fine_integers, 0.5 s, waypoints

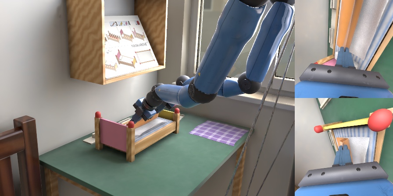R 624 -251 871, 64 -3 -77, -77 4 -64, 2. L 634 -47 872, 65 -3 -76, -76 4 -65, 3. Base. Camera -145 1046 1399, 52 -80 -29, -84 -55 2
62356,-25096,87111,-17798,18676,-6781,245,63376,-4730,87201,-17728,18659,-6828,259,0,0,0

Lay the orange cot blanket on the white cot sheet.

59883,-24935,85178,-17790,18675,-6808,0,60903,-4591,85197,-17786,18690,-6817,389,3,-2,8
